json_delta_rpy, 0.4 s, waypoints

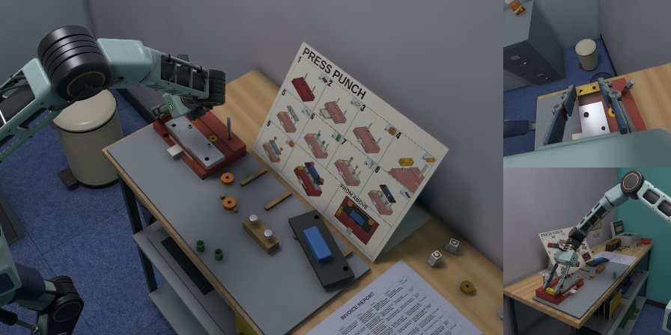R 553 216 82, -11 69 -71, 99 16 0, 51. Base. Camera 210 -821 1117, 31 56 -76, 87 -49 0

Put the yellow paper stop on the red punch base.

{"arm": {"position": {"x": 0.0, "y": 0.0, "z": -7.3}, "grip": 0.44}, "base": {"forward": 0.0, "left": -0.2, "turn_left": 0.0}}
